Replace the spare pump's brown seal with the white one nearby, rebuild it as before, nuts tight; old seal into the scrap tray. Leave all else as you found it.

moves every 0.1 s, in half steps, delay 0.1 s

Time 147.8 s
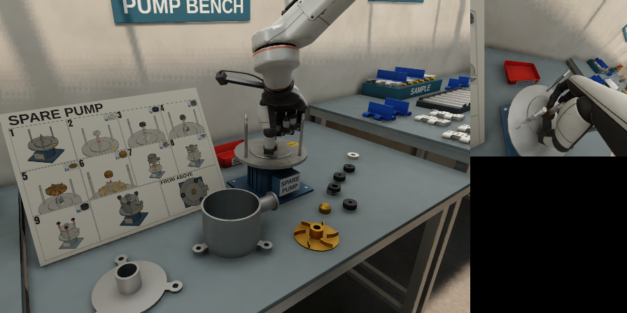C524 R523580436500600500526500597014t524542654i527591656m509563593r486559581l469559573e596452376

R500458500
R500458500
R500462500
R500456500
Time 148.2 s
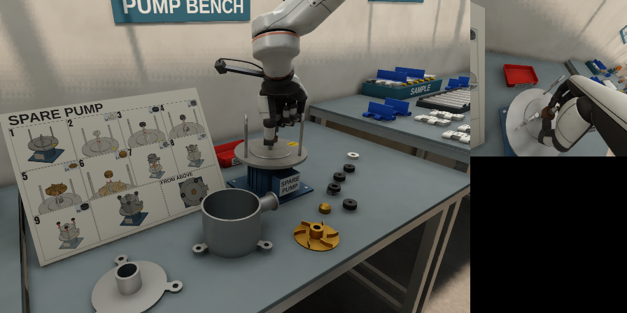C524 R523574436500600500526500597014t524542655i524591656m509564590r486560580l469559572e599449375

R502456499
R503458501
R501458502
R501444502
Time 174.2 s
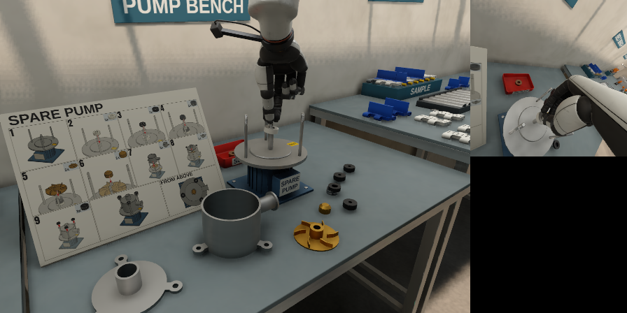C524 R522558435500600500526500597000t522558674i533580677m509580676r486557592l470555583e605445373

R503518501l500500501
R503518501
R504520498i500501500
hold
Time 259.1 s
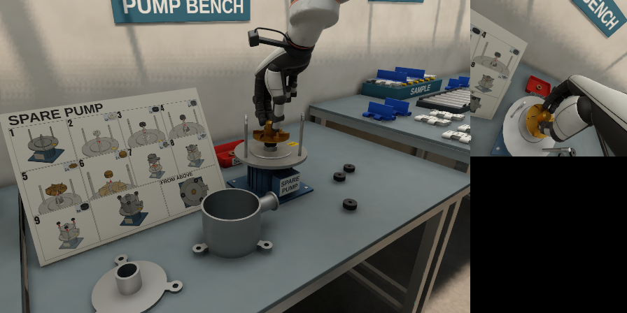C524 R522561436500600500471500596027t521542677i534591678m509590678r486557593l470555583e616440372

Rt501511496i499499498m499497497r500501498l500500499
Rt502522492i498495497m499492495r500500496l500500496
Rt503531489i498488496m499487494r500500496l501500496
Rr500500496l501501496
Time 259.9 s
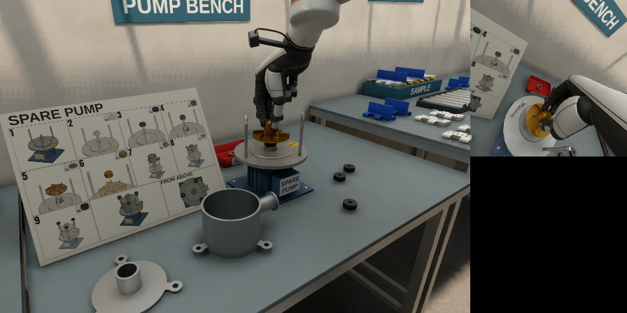C524 R522561436500600500471500596016t522547676i534585677m508586677r486557587l470557578e616440372

hold
R501496502500508500500r500501496l500501497
R501496502500544500500
R502496504500578500500
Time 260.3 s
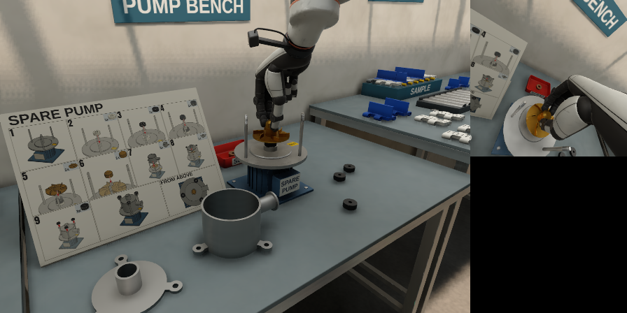C524 R522561436500600500473500596016t522547676i534584677m508586677r486558583l470558575e616440372

R502496504502594499500r499502498l500501499
R504496503502600499500
R504496500502576499500t510528490l500501499
R504496500499536498500t514528490r500502499
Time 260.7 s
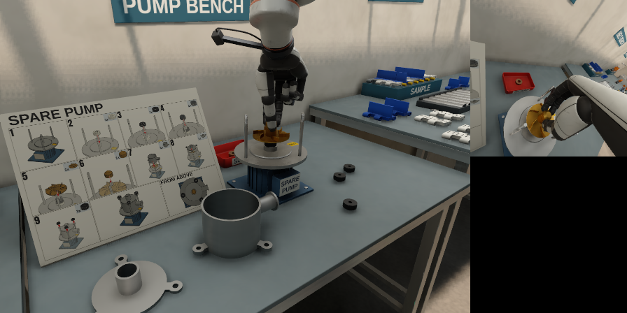C524 R522561436499600500535500594015t513548675i534583676m509586677r486560580l469559573e602447374

hold
Rt518527491i497491496m499486494
Rt517526491m499487494
Rt509512497i498496499m500494498
Rt499500500i500499500m501500500
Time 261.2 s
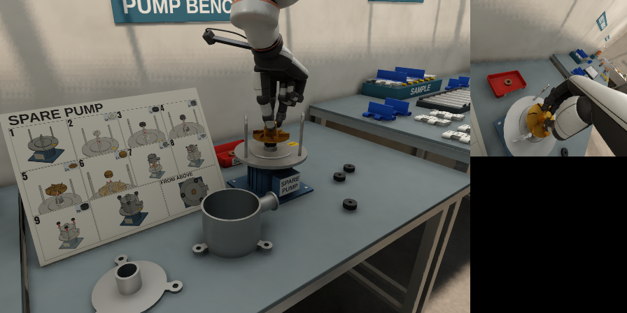C524 R522561436500600500549500587014t512549675i534583676m508586677r486561579l469560572e598450375

Rt500499500i500501500m500501500
R503496501t499499500m500502500
R503496501500502500500t500498500i500501500m500503500
Rt500497500i500502500m500504500
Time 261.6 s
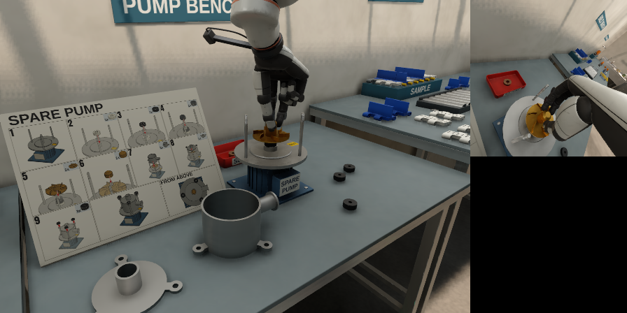C524 R522561436500600500549500587018t511547675i535585677m509587677r486561579l469560572e598450375

R502498499t505492500i500507500m500505500r500500504l500499502
Rt508493501i499508501r500497508l501497507
Rt508496501i499505501r500495508l501498505
Rt505499501i499502501m500501501r500497508l501498508
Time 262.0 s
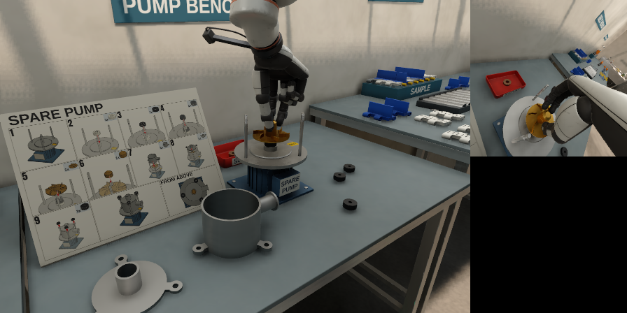C524 R522561436500600500550500587030t515540675i534591677m509593677r486561583l469558575e598450375

Rt503500500r500501505l501499506
Rt502500500r500501505
Rr500500503
Rl500499502
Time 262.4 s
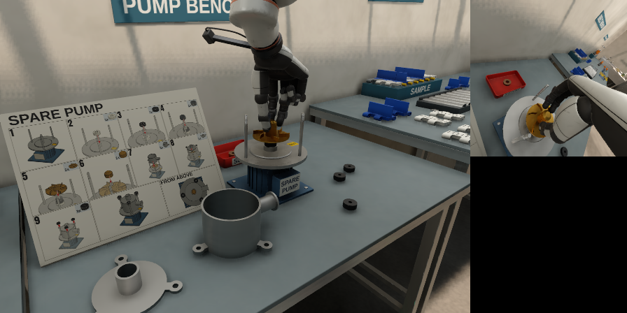C524 R522561436500600500550500587033t520539676i534593678m509594678r486558591l470556583e598450375

Rr500499501
R503492501
R503482501
R503466501
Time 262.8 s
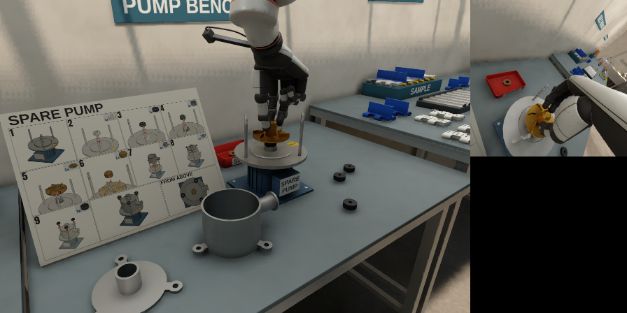C524 R522560436500600500550500587033t521539676i534593678m509594678r486557594l469555585e598450375

R503450501
R503440501
R503438501500498500500t500499500i500501500m500501499
R501440497500492500500t500493500i500507500m500507499
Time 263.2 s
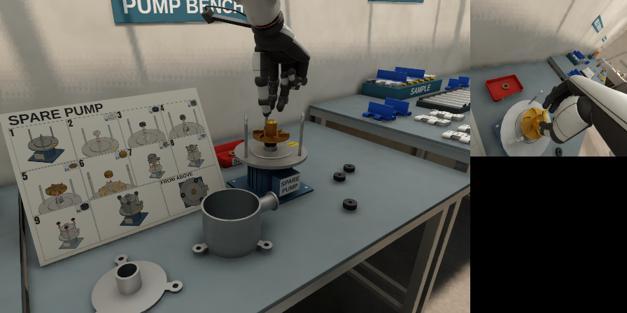C524 R522549436500600500550500587033t521539676i534593678m509594678r486557594l469555585e601448374

R500442491500482500500t500488500i500512500m500512500
R492454475500476500500t501484500i500516500m500516500
R481474454500474500500t501483500i500517500m500517500
R472490436500472500500t500482500i500518500m500518500
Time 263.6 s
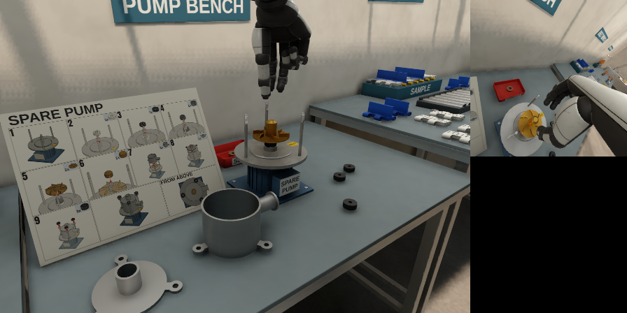C524 R520539433500600500537500593061t521526676i534608678m509608678r486557594l469555585e607444371

R473498433500474500500t500482500i500518500m500518500
R473504433498476501500t500482500i500518500m500518500
R474506435498478501500t500482500i500517500m500517500
R472506436498478501500t500482500i500517500m500517500
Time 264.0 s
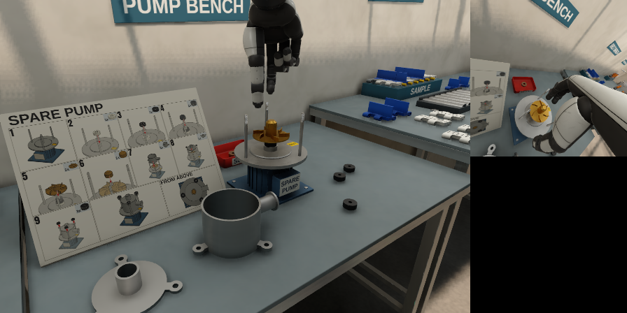C524 R514539418500600500519500598106t521503676i534631678m509631678r486557594l469555585e609442366

R471506434498478501500t500487499i500512499m500513500
R472508436498478501500t500493499i500506499
R475510437500478500500
R475512437498476501500t500499500i500501500
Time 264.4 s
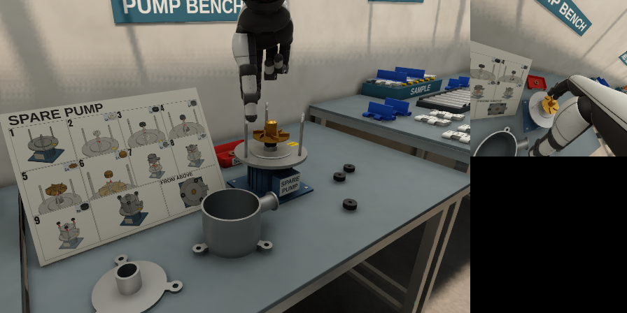C524 R507541404500600500502500600136t521488676i534646678m509646678r486557594l469555585e609442362

R475518437498476501500
R476526443498474501500
R478536446498470501500
R481546454499470503500
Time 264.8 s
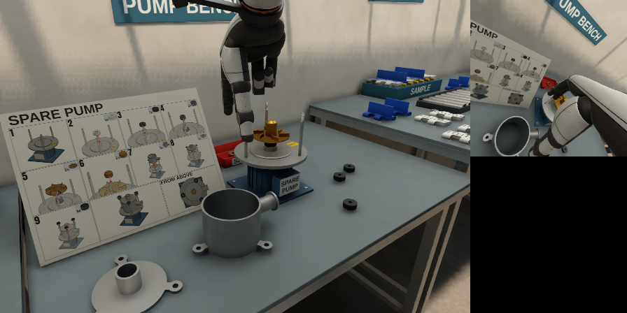C524 R501546390501600501483500599136t521487676i534646678m509646678r486557594l469555585e608443359

R485556461499470503500
R491562473498470501500
R496566482496470502500
R498570492496472502500
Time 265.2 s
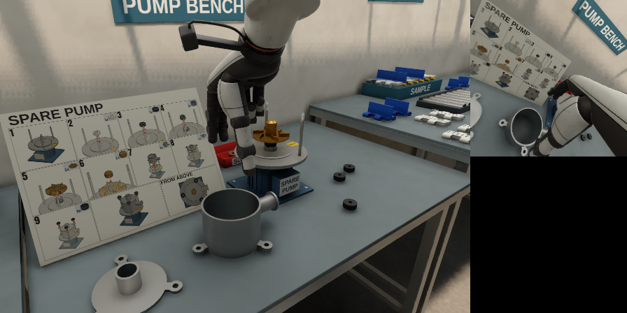C524 R498559382501600501461500592136t521487676i534646678m509646678r486557594l469555585e606444357

R502570499499474503500
R503566501499476503500
R504556503499480503500
R504542503499486503500
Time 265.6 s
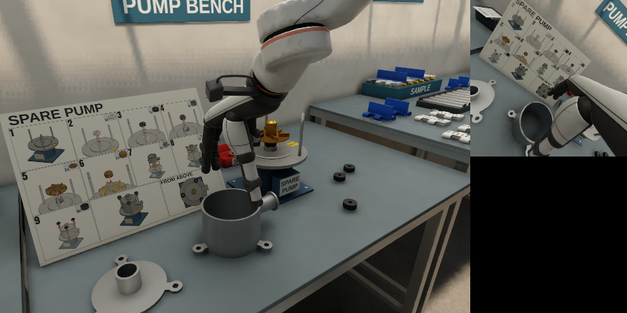C524 R497574381501600500444500583136t521487676i534646678m509646678r486557594l469555585e602445358

R504526503498492501500
R503512501500496500500
R503502501
hold
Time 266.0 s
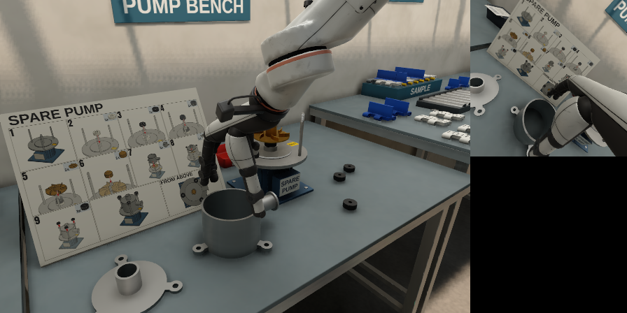C524 R497579382501600500439500579136t521487676i534646678m509646678r486557594l469555585e600447359

hold
R503500501
R503508501
R502518499
R502534499501502502500
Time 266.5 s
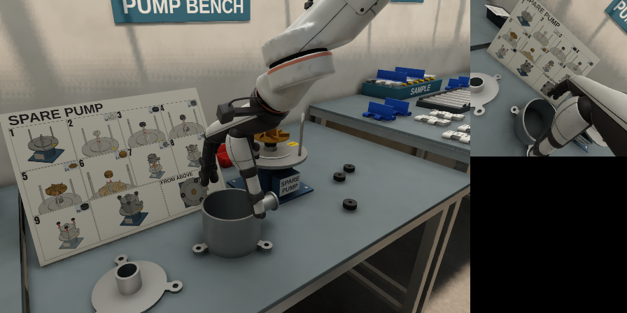C524 R498580382500600500439500579136t521487676i534646678m509646678r486557594l469555585e599447358

R502542499499504503500
R502538499
R502524499
R503512501
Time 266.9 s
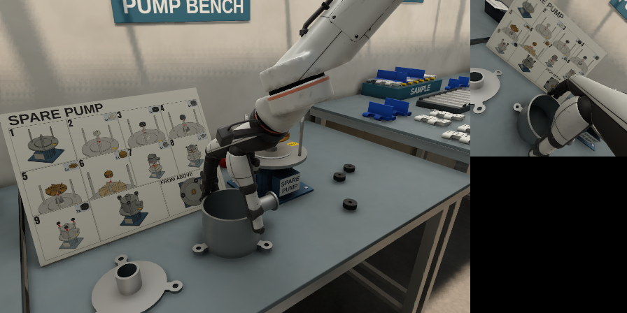C524 R497588381500600500440500580136t521487676i534646678m509646678r486557594l469555585e595450358

hold
hold
Rt500505501i500496500m500497500
Rt500510501i500491500m500491500
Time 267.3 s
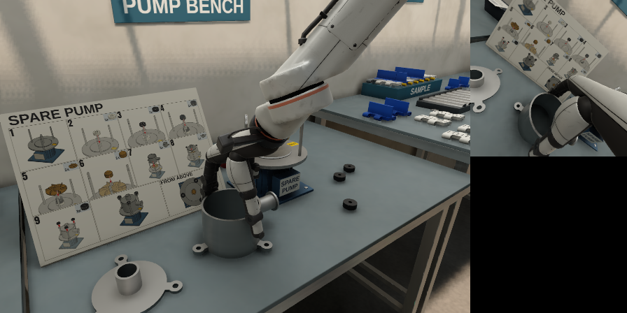C524 R497590382500600500440500580136t521487676i534646678m509646678r486557594l469555585e593451358

Rt500513500i500488500m500488500
Rt500511500i500488500m500488500
Rt500505500i500499500m500497500
Rt500506502i500497501m500498500r500500499l501501499
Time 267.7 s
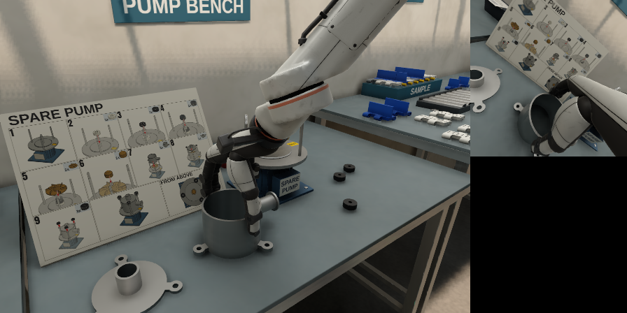C524 R497590382500600500440500580115t521498676i534634678m509635678r486557594l469555585e593451358

Rt501519502i499492501m500493500r500500496l501501496
Rt501531502i499484502m500486500
Rt501531501r500500496l501501496
Rt501532500i499482501m500484499r500500496l501501496
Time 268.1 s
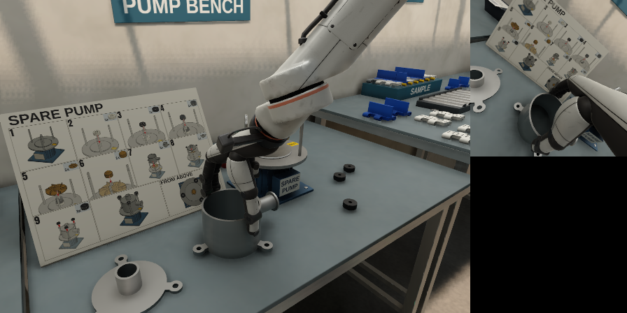C524 R497590381500600500440500580113t521501678i534635678m509635678r486557590l470556581e594451358

Rr500500496
Rt501531500r500501496l500501497
Rr500501496l500501497
R502496499
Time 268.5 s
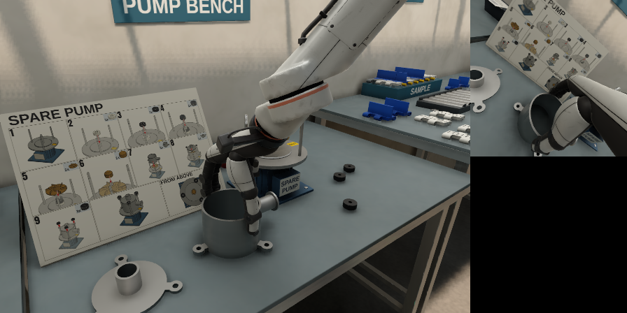C524 R497590382500600500440500580112t521501677i534634678m509634678r486558585l470557577e593451358

R502488499r499501496l500501497
R502474499
R503452501
R503432501r500502498l500501498
